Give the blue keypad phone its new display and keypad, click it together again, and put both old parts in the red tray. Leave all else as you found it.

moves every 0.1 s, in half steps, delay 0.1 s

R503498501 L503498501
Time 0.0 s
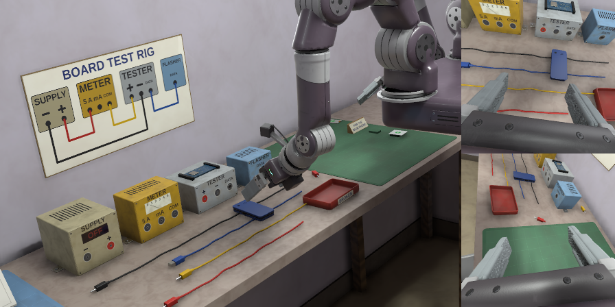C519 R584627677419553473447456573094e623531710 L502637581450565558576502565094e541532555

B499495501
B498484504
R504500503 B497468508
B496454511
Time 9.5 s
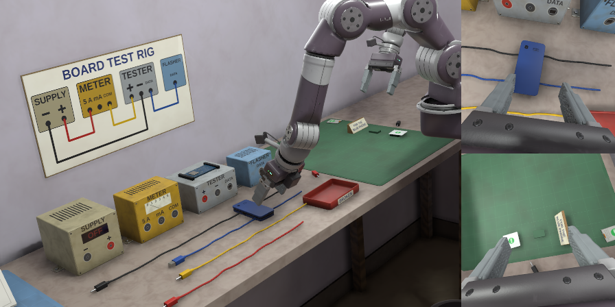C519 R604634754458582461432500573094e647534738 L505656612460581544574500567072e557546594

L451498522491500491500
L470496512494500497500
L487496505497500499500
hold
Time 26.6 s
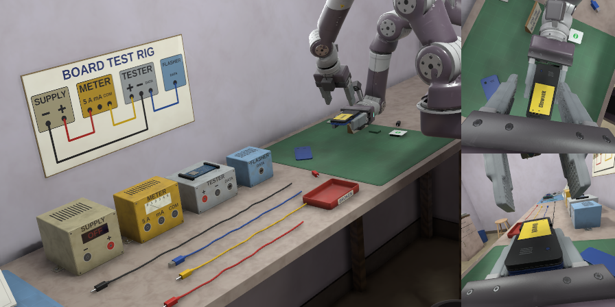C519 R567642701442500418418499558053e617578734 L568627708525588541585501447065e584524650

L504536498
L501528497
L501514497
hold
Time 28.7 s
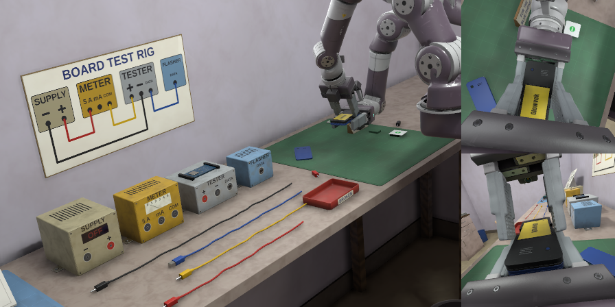C519 R567642701442500418418499558053e617577734 L572636707528588539582500443048e582529653

L503464496500500500500
L501468497
L501476497
L500486500
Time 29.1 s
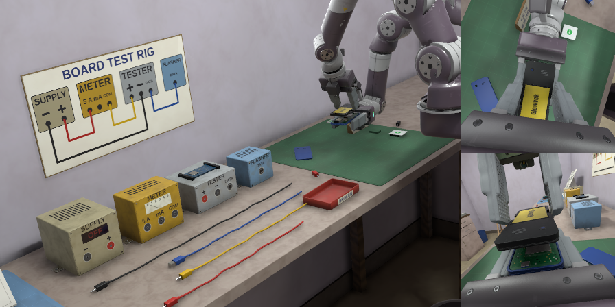C519 R567642701442500418418499558053e617578734 L572630707527588539582500443048e584525650

hold
L502498499
hold
hold
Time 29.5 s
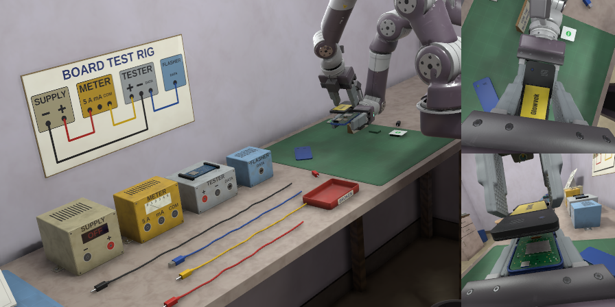C519 R567642701442500418418499558053e617578734 L572629707527588539582500443048e584524650

hold
L503488496
L506480490500498500500
L517478468500494500500
L532484445500490500500
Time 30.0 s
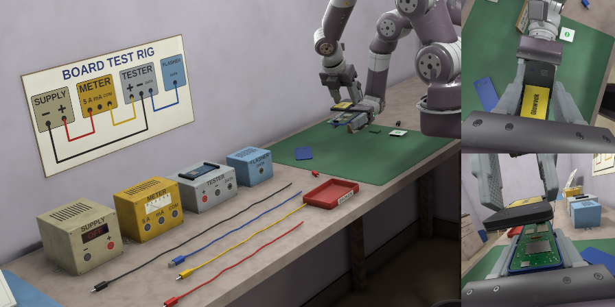C519 R567642701442500418418499558053e617578734 L573626706527588539583500444048e585523649

L544494426500486500500
L552506420500484500500
L553524433500484500500
L549542456499484498500
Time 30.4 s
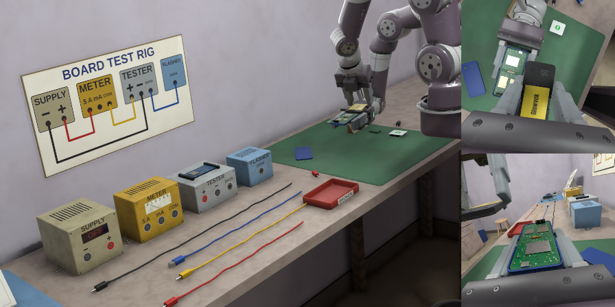C519 R567642701442500418418499558053e617578734 L582626691522588542588501453048e592517639

L543564486499484498500
L536580508500482500500
L535592520500482500500
L533592523500484500500
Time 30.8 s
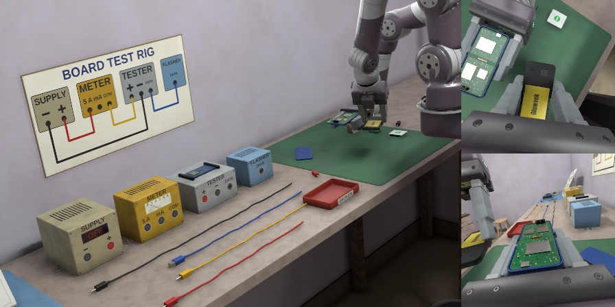C519 R567642701442500418418499558053e617578734 L590641690518588544593500464048e595524640

L526584518501488502500e507576535
L515572510501492502500
L506560503
L503548501
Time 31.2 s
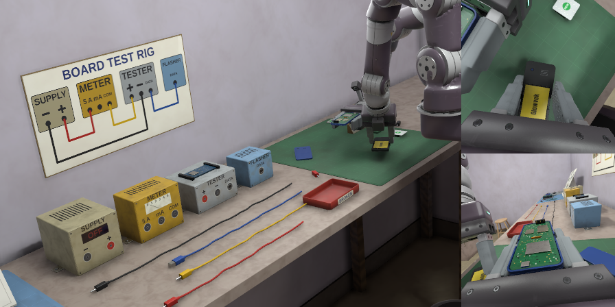C519 R567642701442500418418499558053e618578734 L595658693514588545596500471048e597539648

L502536499
L500524500
L500512500
L501504497
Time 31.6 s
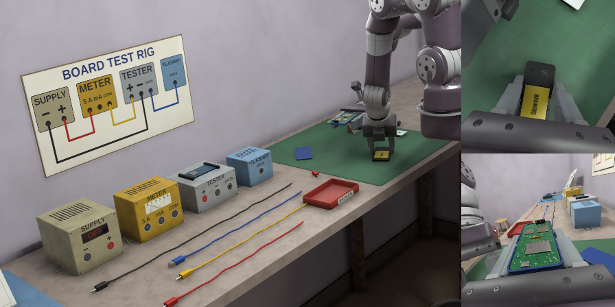C519 R567642701442500418418499558053e617578734 L595664693514588545596500471048e596547650

hold
hold
hold
L501504497500500500517
hold
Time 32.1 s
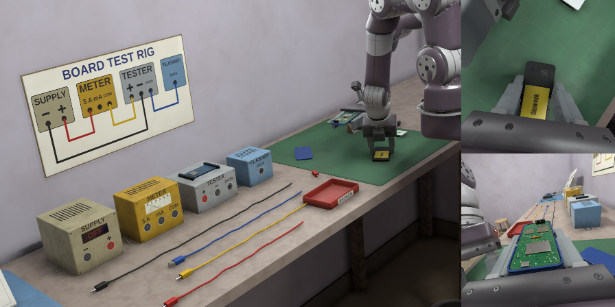C519 R567642701442500418418499558053e618578734 L595664693514588546596500471048e596547650

hold
hold
L500492496
L499484489
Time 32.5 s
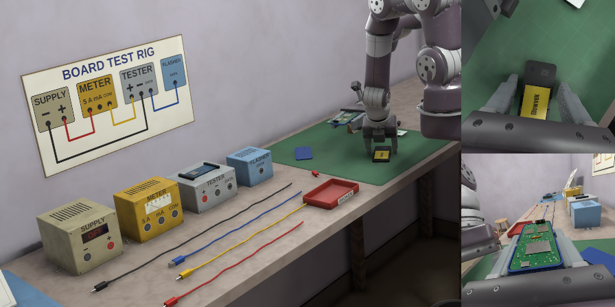C519 R567642701442500418418499558053e617578734 L595665693514588545596500471065e596547650

L496468480
L496450468500502500500
R501498497 L498432458500506500500
L499418451500510500500
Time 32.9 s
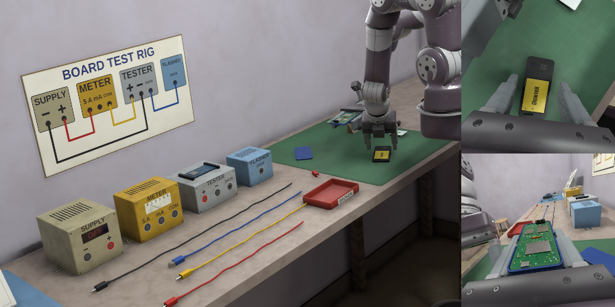C519 R567642701442500418418499558053e618578734 L594659689514588546596500471065e596542646

L495416457500512500463
L485422472500514500500
L468436492499516498500
L449448514497516499500
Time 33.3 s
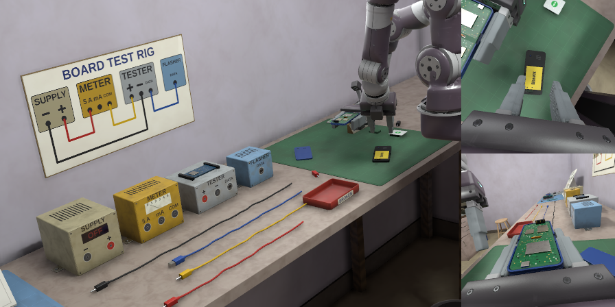C519 R567642701442500418418499558053e617578734 L592642681517588545593501463028e596526637

L434460533497516499500
L423464543500516500500
L421466547500516500500
L420466550500516500500
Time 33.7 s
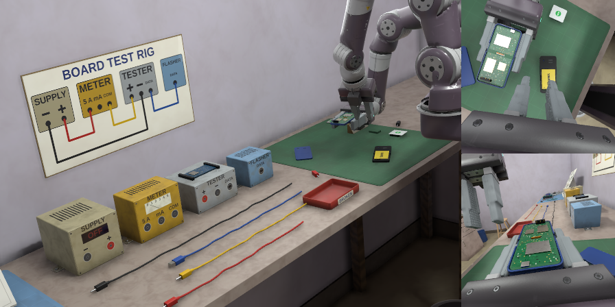C519 R567642701442500418418499558053e617578734 L581634686522588542589500454028e588521640

L430478542501514502500
L448500530501510502500
L471518518501506502500
L490528507
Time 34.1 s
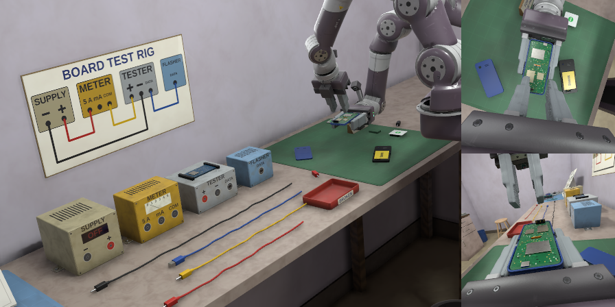C519 R567642701442500418418499558053e617578734 L565629696527588539583499444028e580523644

L500530500
L504526498500500500500
L502516499
L502506499
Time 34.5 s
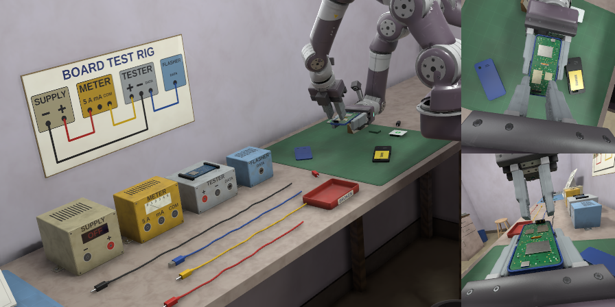C519 R567642701442500418418499558053e617578734 L563635697528588539582499443028e577528647

hold
hold
hold
L501500497500500500472
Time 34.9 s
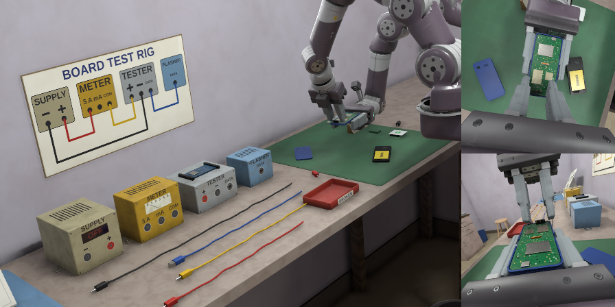C519 R567642701442500418418499558053e617578734 L563636697527588539582500443028e576528647

hold
hold
L502498499
hold
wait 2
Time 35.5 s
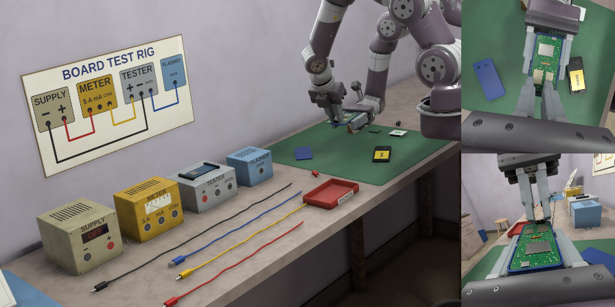C519 R567642701442500418418499558053e617578734 L563636697527588539582500443016e576528647

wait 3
L503490501
L504480498
L502472499
L502470499
L502474499
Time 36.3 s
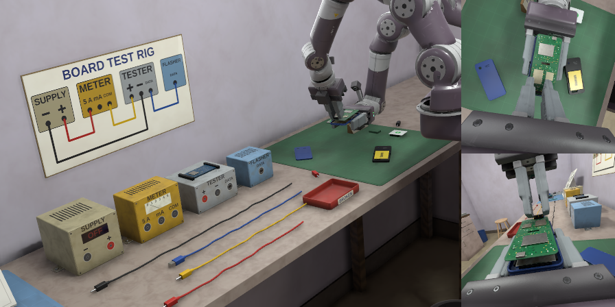C519 R567642701442500418418499558053e617578734 L563633697527588539582500443016e578526646

L502478499
L502486499
hold
hold
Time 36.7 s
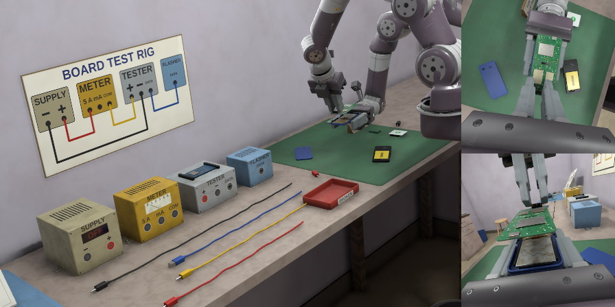C519 R567642701442500418418499558053e617578734 L563629697527588539582499443016e579524645

hold
L499488498
L492478498
L467478497500498500500
L437486497500494500500
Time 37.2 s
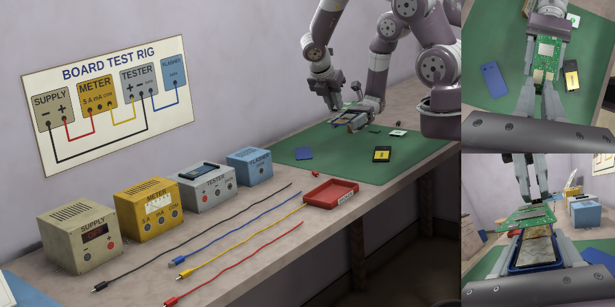C519 R567642701442500418418499558053e617578734 L563627697527588539582500443016e580523644

L410492498500490500500
L396496497501490502500
L392498497501490502500
L395500495501488502500
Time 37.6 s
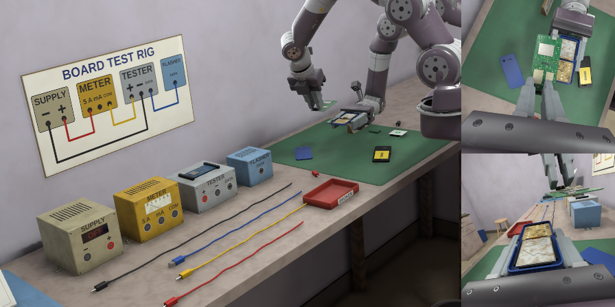C519 R567642701442500418418499558053e617578734 L546625697526588540585499447016e572527643

L414508492501488502500
L441516484501488502500
L481530474501488502500
L520540465501488502500
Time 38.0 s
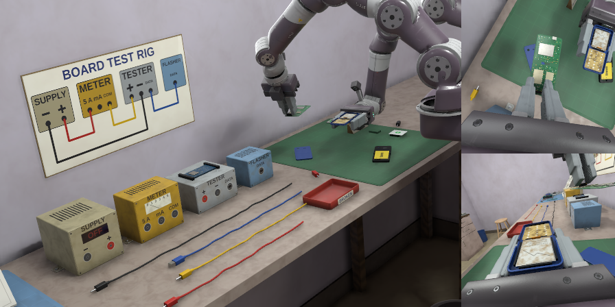C519 R566642701442500418418499558053e618578734 L527627695523588542589499454016e563534642

L552550456499490503500
L569556451498490501500
L577560449500490500500
L576562448500490500500
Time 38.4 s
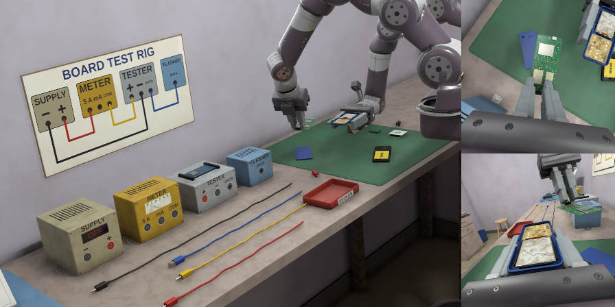C519 R567642701442500418418499558053e618578734 L535637687518588544592500462016e564533639

L575560449500490500500
L572558452500490500500
L555558464498492501500
L535558477
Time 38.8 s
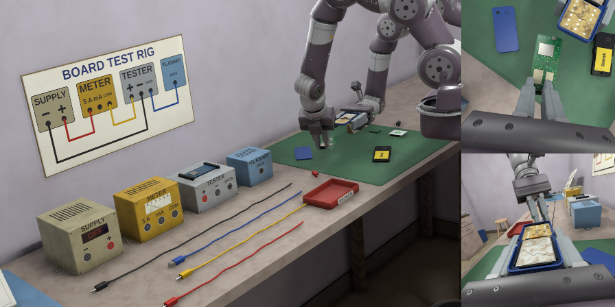C519 R567642701442500418418499558053e617578734 L551650677515588546595501469016e566535637

L517556489499498498500
L504550495
L499538498
L502524499
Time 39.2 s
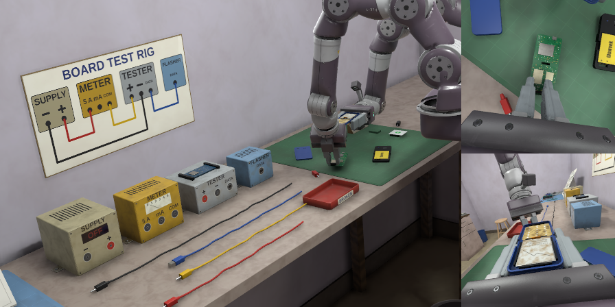C519 R567642701442500418418499558053e617578734 L555661674514588545596500471016e564544638

L502510499
hold
hold
hold
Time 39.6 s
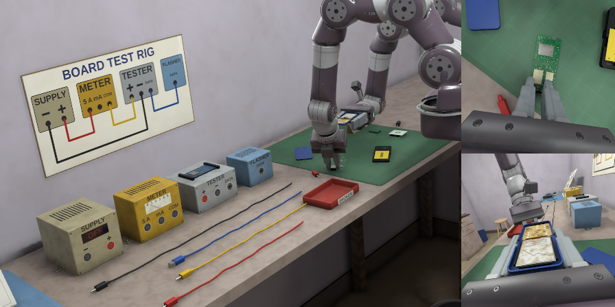C519 R567642701442500418418499558053e617578734 L555665674514588546596500471016e563547638

L502502499501500502512
hold
hold
hold
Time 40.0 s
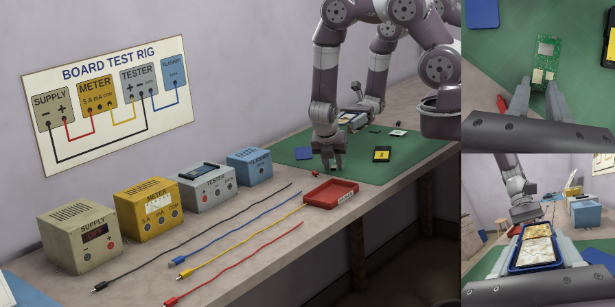C519 R567642701442500418418499558053e617578734 L555666674514588546596500471028e563548638

L503490501
L503478501
L504456503500502500500
L507430510500504500500
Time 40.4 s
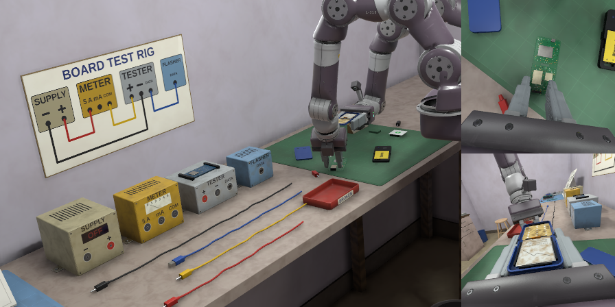C519 R567642701442500418418499558053e617578734 L555664674513588546596501471028e564546638

L515410524500510500500
L523400538499516498500
L528400548499518498494
L532400555499520498500
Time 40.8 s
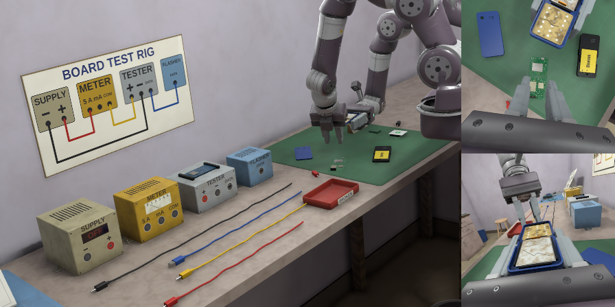C519 R567642701442500418418499558053e617578734 L558644679517588544593501464026e571532638

L537414564502522499500
L540434574502524499500
L543460581501522497500
L544486583499520498500
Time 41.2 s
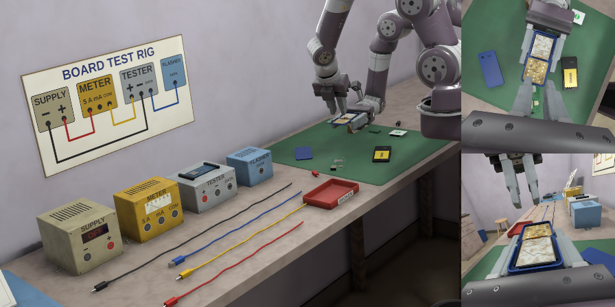C519 R567642701442500418418499558053e617578734 L564630691522588542587501452022e581522641

L535506565502514499500
L519518535502508499500
L508516511
L503508501
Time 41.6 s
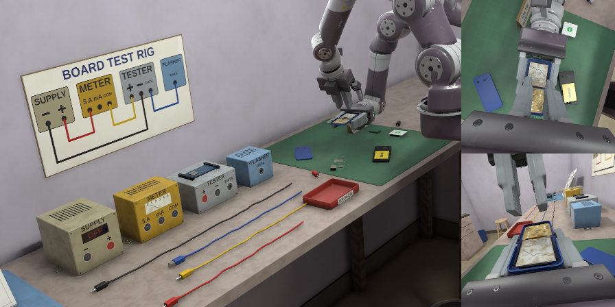C519 R567642701442500418418499558053e617578734 L571631705527588539582500442022e583524649

hold
hold
hold
L505510504
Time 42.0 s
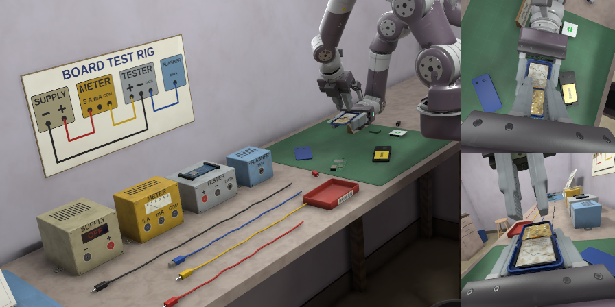C519 R567642701442500418418499558053e617578734 L571631705527588539582500443022e583525650

L507524510
L506530508
L504526503500498500500
L503516501
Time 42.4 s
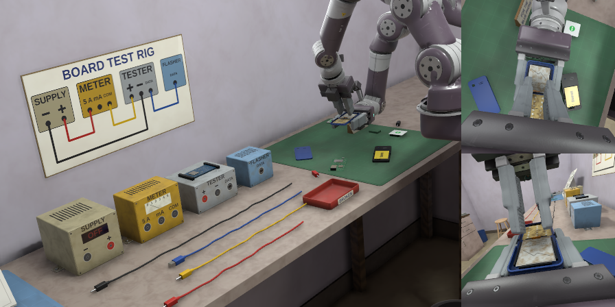C519 R567642701442500418418499558053e617578734 L572635706528588539582500442022e582528652

hold
hold
L501498497500500500487
hold
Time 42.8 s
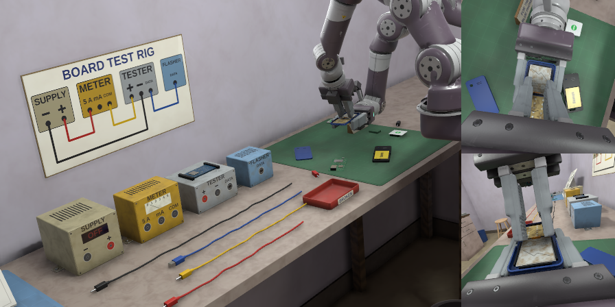C519 R567642701442500418418499558053e617578734 L572637707527588539582500443019e581529653

hold
hold
L502498499500500500497
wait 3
L501486497
L501474493
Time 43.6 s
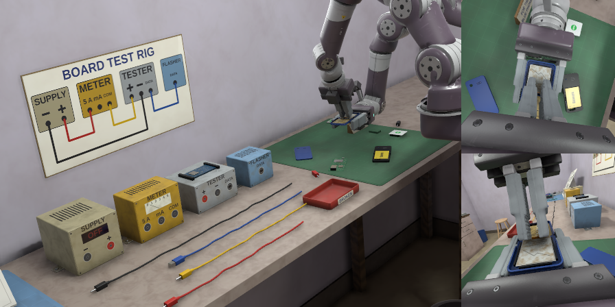C519 R567642701442500418418499558053e617578734 L572637707527588539582499443011e581529653

L495464478501492502500
L487462459500484500500
L477474431500474500500
L469490408500466500500
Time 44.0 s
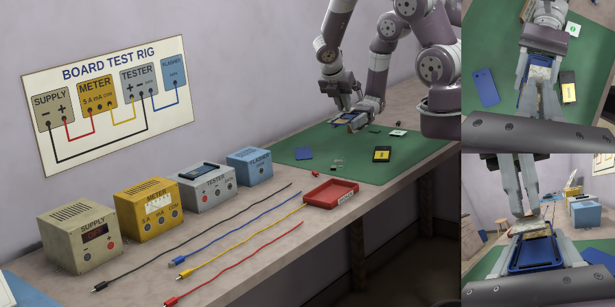C519 R567642701442500418418499558053e617578734 L570630701524588541586500450011e583524648

L465498396500462500500
L465500396500462500500
L467502395500462500500
L467506395497460499500
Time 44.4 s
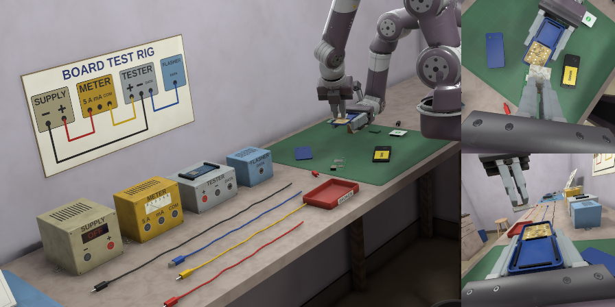C519 R567642701442500418418499558053e617578734 L562630680512587547597500475011e584519635

L465514396497460499500
L466524398498460501500
L467534400498460501500
L469542403498460501500
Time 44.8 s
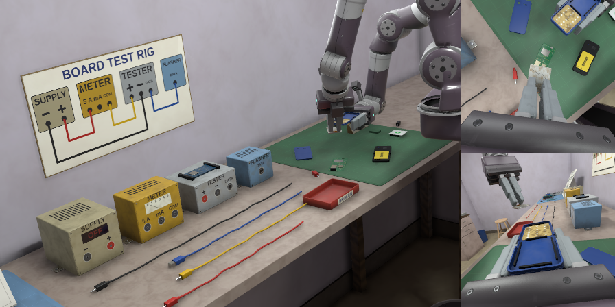C519 R567642701442500418418499558053e617578734 L555633659499587549600500503011e583519623

L469548403497460499500
L467550404498462501500
L469550403498462501500
L469548403498460501500
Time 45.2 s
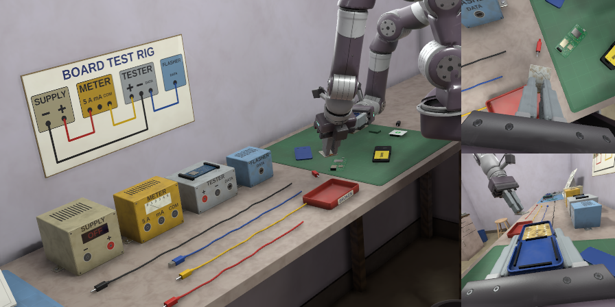C519 R567642701442500418418499558053e617578734 L548643640486587547595500530011e579525613

L471546409496462500500
L475542420496468500500
L484536449498478501500
L493528474
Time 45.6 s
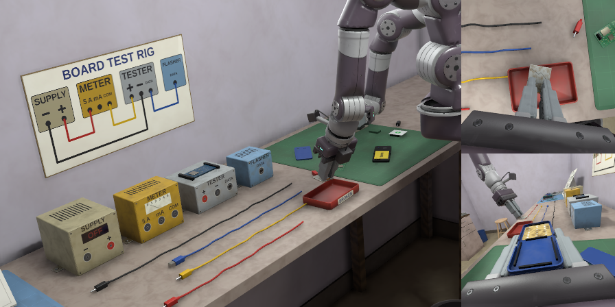C519 R567642701442500418418499558053e617578734 L543652623475588541585499552011e575533603

L498514492498496501500
hold
hold
hold
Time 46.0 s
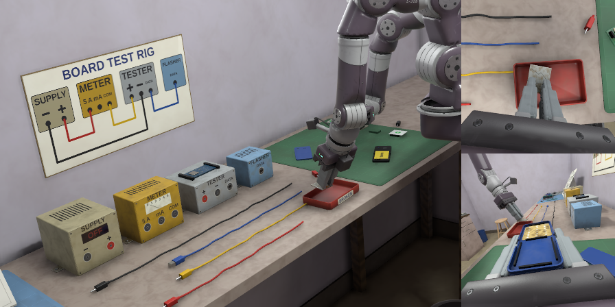C519 R566642701442500418418499558053e617578734 L542655621474588540584500555011e573537601

hold
L503508496
L503518496
L502530495
L503538496
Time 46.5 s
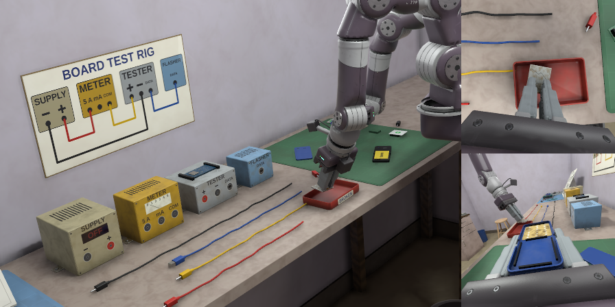C519 R567642701442500418418499558053e617578734 L542657621474588540584500555011e573539601

L501534497
L502524499
hold
L504502498
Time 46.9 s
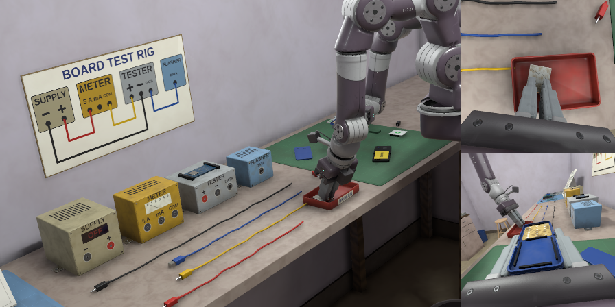C519 R566642701442500418418499558053e617578734 L542664620474588540584500555011e570545600

hold
hold
L501498502500500500511
hold
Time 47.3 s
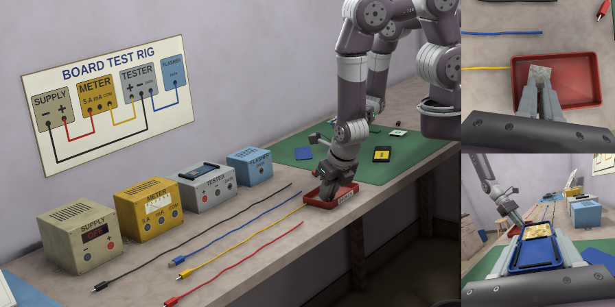C519 R567642701442500418418499558053e617578734 L542665620474588540584500555011e570546600

hold
L502498499
L502496499
L502486499
L502472504
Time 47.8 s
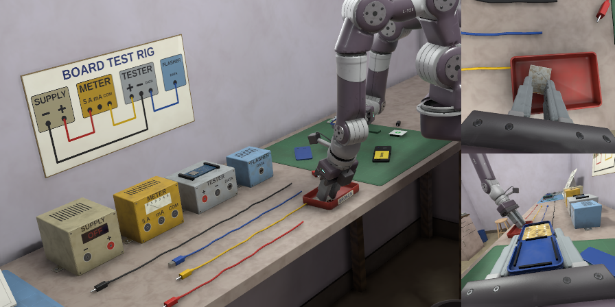C519 R567642701442500418418499558053e617578734 L542664620474588540584500555022e570545600

L503454514500506500500
L502440529500512500500
L500442555500522500500
L500450577500532500540
